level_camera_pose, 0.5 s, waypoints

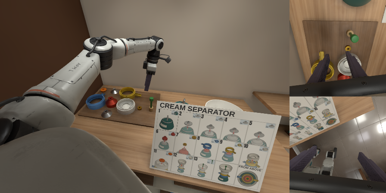R 361 245 22, 0 100 -1, 73 0 -69, 128. L 12 373 587, -17 99 0, -3 0 -100, 50. Base. Head 43 38. Camera 538, 0 61 79, 100 0 0
R590561256500600499573500431128 L503593397483599500497500400050 B500500500 E500500

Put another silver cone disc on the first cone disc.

L466602418473594519442500418050
